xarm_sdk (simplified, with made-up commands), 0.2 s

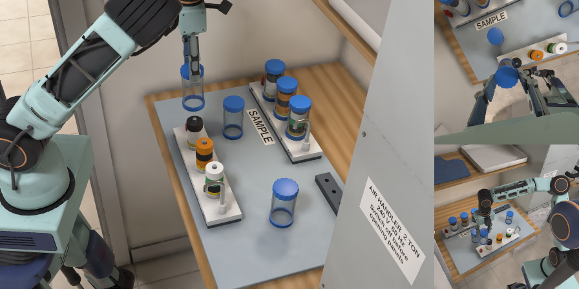R 313 359 262, 1 1 -100, 28 -96 -1, 56. Base. Camera 430 -692 989, -4 73 -68, 100 6 1
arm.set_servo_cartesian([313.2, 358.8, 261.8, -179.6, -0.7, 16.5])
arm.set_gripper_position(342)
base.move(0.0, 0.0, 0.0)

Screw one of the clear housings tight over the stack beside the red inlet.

arm.set_servo_cartesian([318.3, 327.0, 268.5, -180.2, -0.2, 30.0])
arm.set_gripper_position(318)
base.move(0.1, -0.2, 0.0)
